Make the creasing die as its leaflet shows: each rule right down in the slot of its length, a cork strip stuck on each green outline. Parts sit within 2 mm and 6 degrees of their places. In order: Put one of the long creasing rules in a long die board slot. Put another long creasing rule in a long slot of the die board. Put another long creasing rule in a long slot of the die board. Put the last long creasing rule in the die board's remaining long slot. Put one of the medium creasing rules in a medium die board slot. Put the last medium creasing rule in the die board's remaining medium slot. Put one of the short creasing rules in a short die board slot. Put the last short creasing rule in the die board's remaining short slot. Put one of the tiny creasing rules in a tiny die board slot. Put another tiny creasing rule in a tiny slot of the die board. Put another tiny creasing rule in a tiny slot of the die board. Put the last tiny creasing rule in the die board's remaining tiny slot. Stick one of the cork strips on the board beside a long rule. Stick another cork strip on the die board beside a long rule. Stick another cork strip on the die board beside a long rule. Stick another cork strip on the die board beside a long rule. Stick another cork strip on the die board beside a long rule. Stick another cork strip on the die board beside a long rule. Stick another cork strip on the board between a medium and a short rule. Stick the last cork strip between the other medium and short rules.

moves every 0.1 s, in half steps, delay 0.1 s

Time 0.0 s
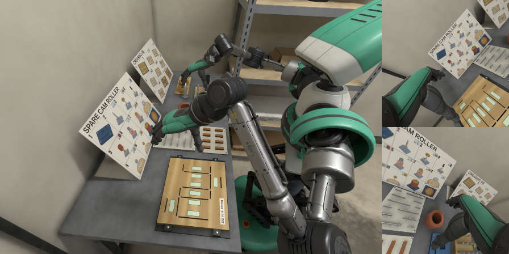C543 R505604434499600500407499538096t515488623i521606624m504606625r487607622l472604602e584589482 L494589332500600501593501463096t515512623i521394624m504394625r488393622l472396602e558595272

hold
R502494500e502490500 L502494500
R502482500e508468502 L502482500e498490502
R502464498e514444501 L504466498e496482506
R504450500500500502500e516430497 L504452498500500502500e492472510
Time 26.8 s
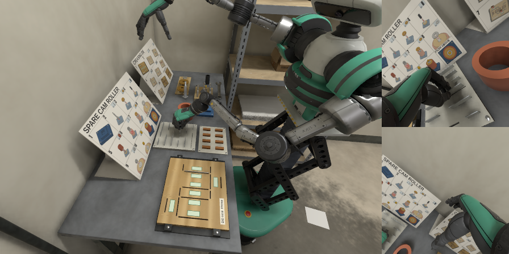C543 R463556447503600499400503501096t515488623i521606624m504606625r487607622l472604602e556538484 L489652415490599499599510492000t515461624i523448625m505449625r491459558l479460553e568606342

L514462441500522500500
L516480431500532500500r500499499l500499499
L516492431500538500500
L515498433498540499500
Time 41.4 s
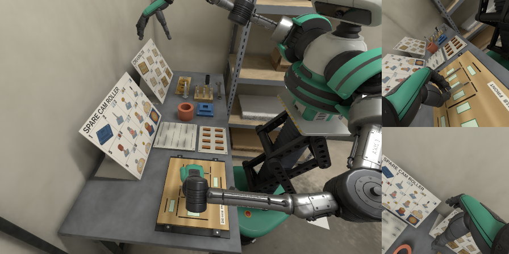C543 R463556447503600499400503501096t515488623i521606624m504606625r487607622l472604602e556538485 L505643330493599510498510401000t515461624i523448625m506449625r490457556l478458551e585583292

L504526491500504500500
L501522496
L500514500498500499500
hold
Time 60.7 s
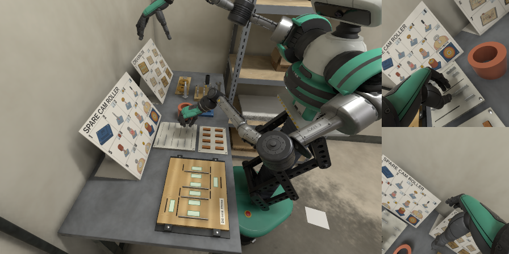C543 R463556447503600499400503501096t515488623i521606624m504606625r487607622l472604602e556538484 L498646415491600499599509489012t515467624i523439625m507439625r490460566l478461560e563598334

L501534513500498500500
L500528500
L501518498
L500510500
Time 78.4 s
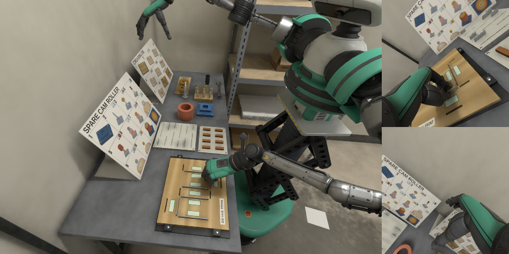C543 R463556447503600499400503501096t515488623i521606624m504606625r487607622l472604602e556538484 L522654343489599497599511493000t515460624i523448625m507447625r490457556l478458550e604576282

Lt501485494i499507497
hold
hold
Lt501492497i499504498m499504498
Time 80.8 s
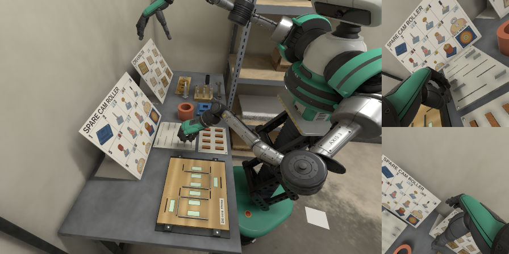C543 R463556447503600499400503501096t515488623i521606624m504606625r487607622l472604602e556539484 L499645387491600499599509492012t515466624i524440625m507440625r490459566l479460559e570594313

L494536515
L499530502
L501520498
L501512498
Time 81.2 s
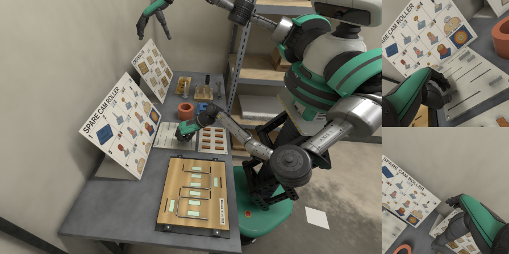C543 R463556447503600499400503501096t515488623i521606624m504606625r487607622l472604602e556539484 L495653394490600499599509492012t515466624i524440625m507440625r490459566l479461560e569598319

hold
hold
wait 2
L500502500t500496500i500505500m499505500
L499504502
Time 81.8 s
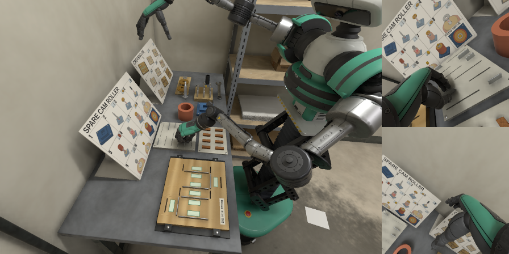C543 R463556447503600499400503501096t515488623i521606624m504606625r487607622l472604602e556539484 L495654394490600499599510492012t515466624i524440625m507440625r490459566l479461560e569598319

Lt500496500i500506500m500505500
Lt500496500i500506500m500505500
Lt500496500i500505500m500505500
Lt500499500i500503500m500501500
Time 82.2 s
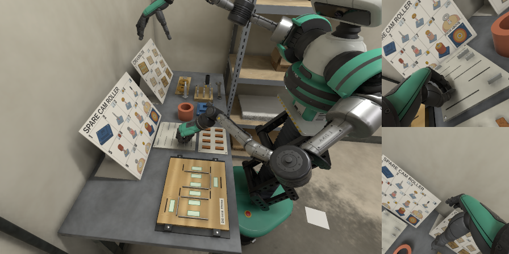C543 R463556447503600499400503501096t515488623i521606624m504606625r487607622l472604602e556539484 L495655394490600499599510492001t515462624i524446626m506446626r490459566l479461560e569599319

Lt501493497i499503498m500502498l500500499
Lt502487495i498506497m500505496r500500497l500500497
Lt502483493i498508496m499508495l501500497
Lr500500497
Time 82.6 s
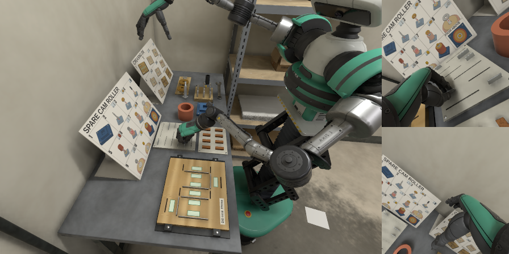C543 R463556447503600499400503501096t515488623i521606624m504606625r487607622l472604602e556539484 L495655394490600499599510492000t515461624i524448626m507447625r490460565l479461559e569598319

Lr500500497l501499497
hold
L500496500i497508497r500500497l500500498
L500494500r500500497l500500498
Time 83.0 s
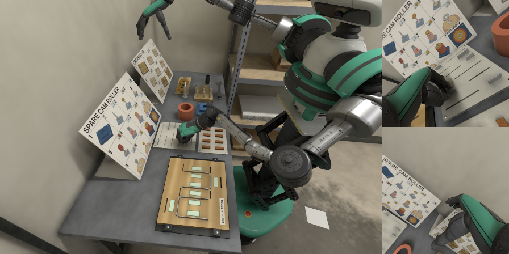C543 R463556447503600499400503501096t515488623i521606624m504606625r487607622l472604602e556539484 L495655394490600499599510492000t515460624i524448625m506448625r490460561l479460555e569599319

L500488500
L501484498
L501478498i498509496r499499498l500499499
L499470491
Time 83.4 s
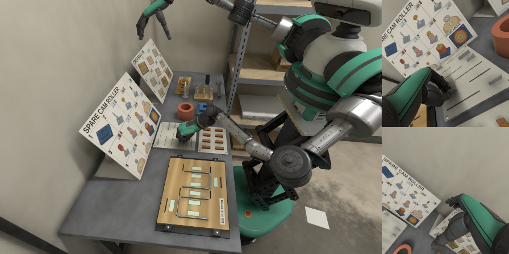C543 R463556447503600499400503501096t515488623i521606624m504606625r487607622l472604602e556539484 L495653394490600499599510492000t515460624i523448626m506448625r491460558l479460553e569598319

L495454479
L491452456498500499500m500507497r500499499l500499499
L485462428e513466451
L483482405498500499500e523466440
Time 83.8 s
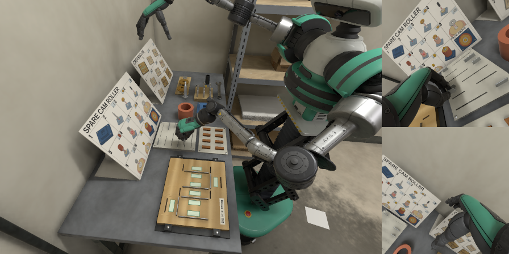C543 R463556447503600499400503501096t515488623i521606624m504606625r487607622l472604602e556539484 L494645390490599499599510492000t515460624i523448625m506448625r490459557l478459552e569595315

L480492391497500501500r500498499e531468437
L479498389496500500500
L478498386
L479498389498500499500
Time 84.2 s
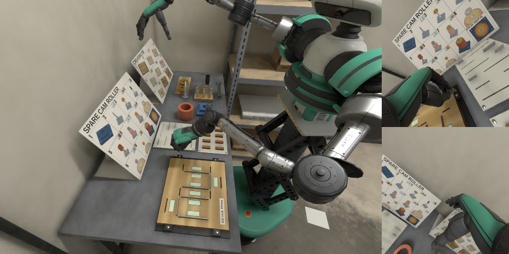C543 R463556447503600499400503501096t515488623i521606624m504606625r487607622l472604602e556539484 L490643369490599497599510491000t515460624i523448625m506448625r490457556l478458551e575589303

L481500388496500499500
L480498387496500500500
L480498387
L481500390497500501500e526472472
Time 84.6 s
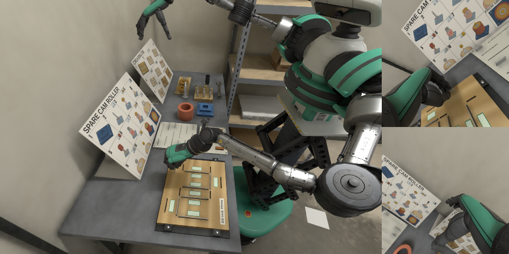C543 R463556447503600499400503501096t515488623i521606624m504606625r487607622l472604602e556538484 L486642347490599494599509491000t515460624i523448625m507448625r490457556l478458551e582584294

L480500396497498501500e519474478
L482504407
L488516427498500499500
L492524450
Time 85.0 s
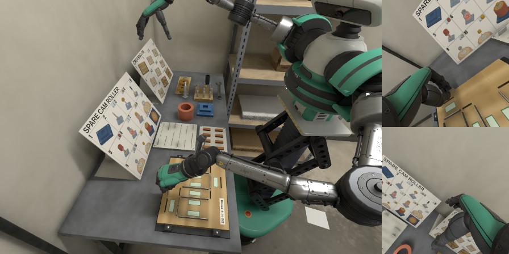C543 R463556447503600499400503501096t515488623i521606624m504606625r487607622l472604602e556538484 L482643326489599493599510492000t515460624i523448625m507448625r490457556l478458551e586579290

L495528474
L499526491
L500520500
L502514501
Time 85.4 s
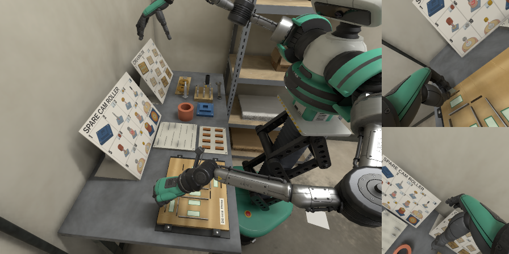C543 R463556447503600499400503501096t515488623i521606624m504606625r487607622l472604602e556538484 L481647319490599492599509491000t515460624i523448625m507448625r490457556l478458551e587580290

hold
L500502500
hold
hold
hold
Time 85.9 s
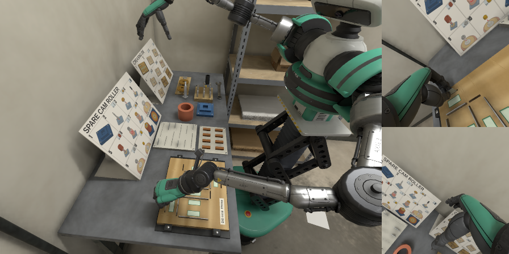C543 R463556447503600499400503501096t515488623i521606624m504606625r487607622l472604602e556538484 L481650319490599492599510491000t515460624i523448625m507448625r490457556l478458551e586581290

hold
Li498508497m499508496
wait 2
L500500500499496504500
L500502500498494506500
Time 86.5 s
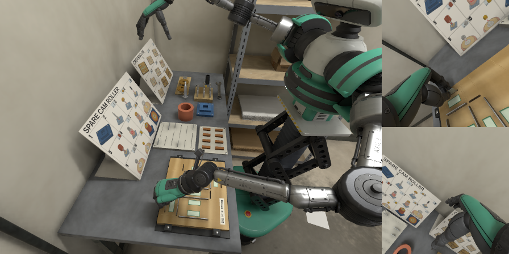C543 R463556447503600499400503501096t515488623i521606624m504606625r487607622l472604602e556538484 L481650319490599492599510491000t515460624i523448625m506448625r490457556l478458551e586581290

L499504502
L497504501
L498504499
L500504500
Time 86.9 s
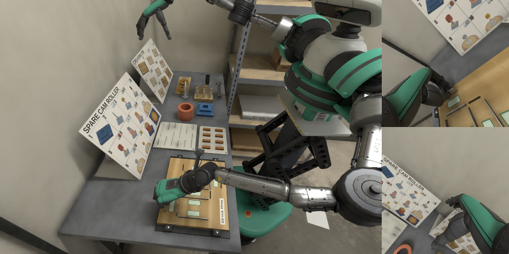C543 R463556447503600499400503501096t515488623i521606624m504606625r487607622l472604602e556538484 L481651319488599491599512494000t515460624i523448625m506448625r490457556l478458551e586582291

L499504502
L501504503
L500504500504500500500
L501504498507500498500
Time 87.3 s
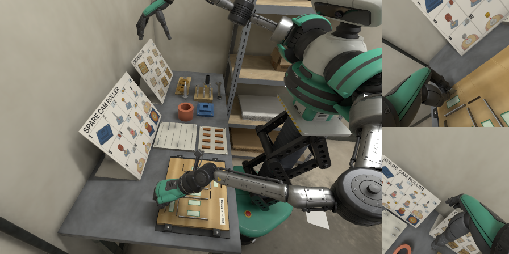C543 R463556447503600499400503501096t515488623i521606624m504606625r487607622l472604602e556538484 L480652319488599491599512494000t515460624i523448625m506448625r490457556l478458551e586582291

hold
hold
hold
L501502498504500500500
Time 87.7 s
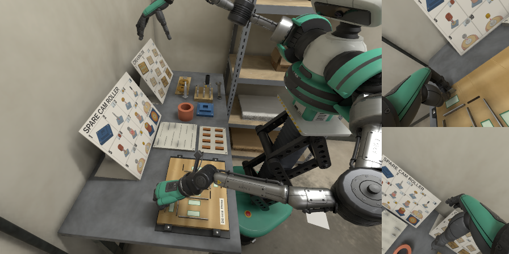C543 R463556447503600499400503501096t515488623i521606624m504606625r487607622l472604602e556538484 L480652319488599494599511494000t515460624i523448625m506448625r490457556l478458551e586582291

L501504498506500500500
L501504496t501486495
L501502498
hold
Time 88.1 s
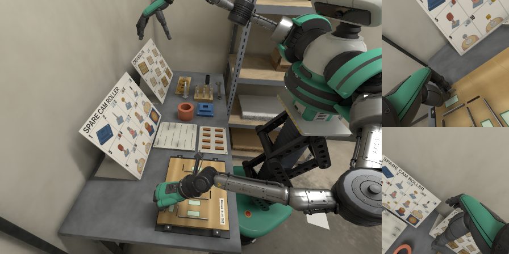C543 R463556447503600499400503501096t515488623i521606624m504606625r487607622l472604602e556538484 L480653318488599497599512494000t514460624i523448625m506448625r490457556l478458551e587582291

hold
L500500500501500498500t501492498i499504499m500504498
Lt501500500i500499500m500501500
Lt500501500m500499500
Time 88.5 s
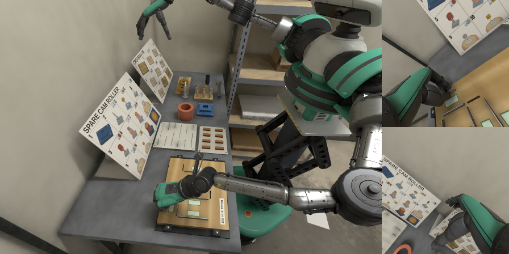C543 R463556447503600499400503501096t515488623i521606624m504606625r487607622l472604602e556538484 L480653319489599497599511494000t514460624i523448626m506448625r490457556l478458551e586582291

Lt500501500i500499500m500498500
Lt500501500i500498500m500498500
L502496501t500502500i500497500m500497500
L501488503t500505500i500494500m500494500r500502504l500500502
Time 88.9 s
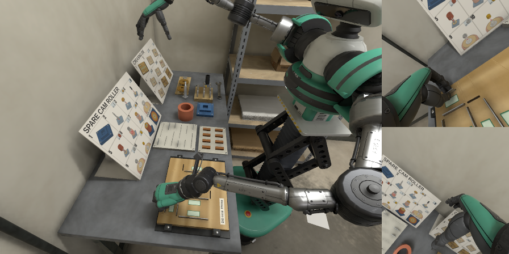C543 R463556447503600499400503501096t515488623i521606624m504606625r487607622l472604602e556538484 L480653318489599497599511494002t515463624i523446626m507445625r490457556l478458551e586582291

L500478504t500504500l500501503
L502464516t500502500r500502507l501503504
L505456530r500500504l501502505
L512464558r500500504l500500503
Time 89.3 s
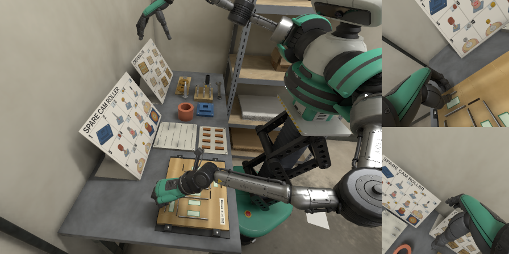C543 R463556447503600499400503501096t515488623i521606624m504606625r487607622l472604602e556538484 L481648321489599497599511494012t515467624i523440626m507440625r490459562l479461555e587581290

L517480584l500500503
L521494605r500500502e481512516
L522498609
L521498611r500501501l500500501
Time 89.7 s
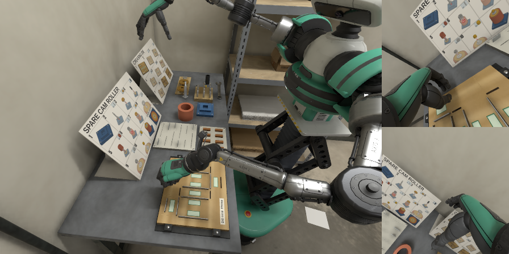C543 R463556447503600499400503501096t515488623i521606624m504606625r487607622l472604602e556538484 L484645335489599497599511494012t515467624i523440626m507440626r490459565l478461559e585582291

L521500611501502498500r500501501
L521500611
L519500612e462524548
L510500611e457522554
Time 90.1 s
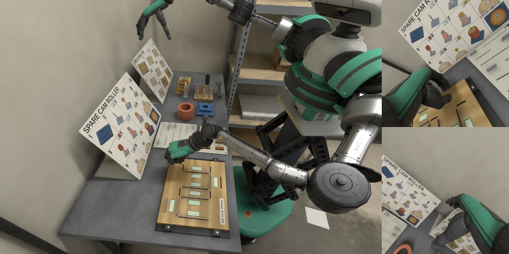C543 R463556447503600500400503501096t515488623i521606624m504606625r487607622l472604602e556538484 L488645360489599498599510494012t515467624i523440626m507440626r490460566l478461559e579587298

L501498612
L495502612500502500500
L484498612
L472498609
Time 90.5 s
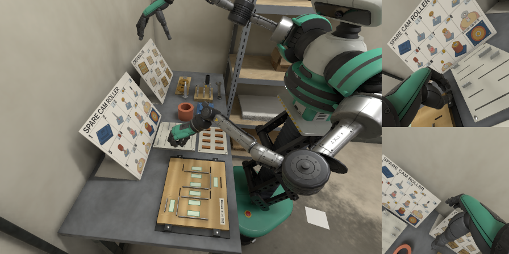C543 R463556447503600500400503501096t515488623i521606624m504606625r487607622l472604602e556538484 L488645382490599498599510493012t515467624i523440626m507439626r490460566l478461559e571592311

L467498607e453504598
L463500606e456496601
L459498604500502500500
L462502599
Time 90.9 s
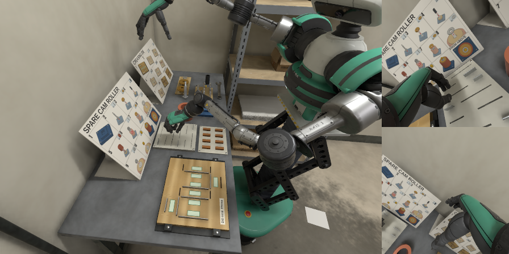C543 R463556447503600500400503501096t515488623i521606624m504606625r487607622l472604602e556538484 L482645404490599498599510493012t515467624i523440626m507439626r490460566l478461559e561594330

L463504591
L471516570
L479528550501500503500
L488536525
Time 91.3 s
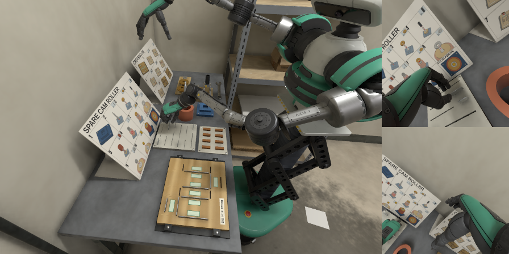C543 R463556447503600499400503501096t515488623i521606624m504606625r487607622l472604602e556538484 L475647421491600498599509492012t515467624i523440626m507439626r490460566l478461559e557592351

L496534511
L500526500
L501518498
L499510497
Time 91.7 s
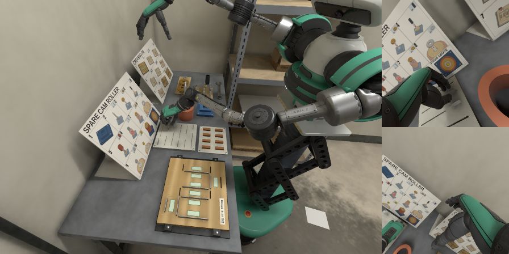C543 R463556447503600499400503501096t515488623i521606624m504606625r487607622l472604602e556538484 L474653423490600498599509492012t515467624i523440626m507439626r490460566l478461559e558593357

L500504500
hold
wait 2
L500502500t500497500i500504500m500503500
L500506500t500495500i500506500m500506500
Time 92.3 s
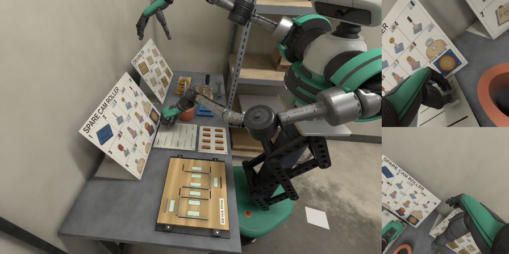C543 R463556447503600499400503501096t515488623i521606624m504606625r487607622l472604602e556538484 L474654423490599498599510492012t515467624i523440626m507439626r490460566l478461559e559594358

Li500506500
Lt500496500i500506499m500506499
Lt500496500m500505499
Lt500499500i500502500m500501500
